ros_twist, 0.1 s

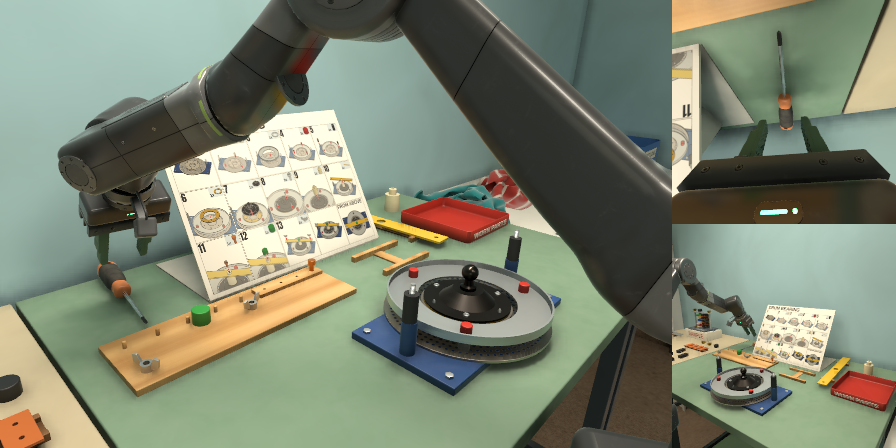R 812 -216 940, 41 -28 -87, 56 83 0, 47. Base. Camera 320 348 1239, 24 -91 -34, -96 -27 2

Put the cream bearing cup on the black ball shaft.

twist: {linear: {x: -0.260, y: 0.102, z: 0.059}, angular: {x: 0.40, y: 0.63, z: 0.62}}
gripper: {position: 0.047}
cmd_vel: {linear: {x: 0.000, y: 0.000}, angular: {z: 0.00}}
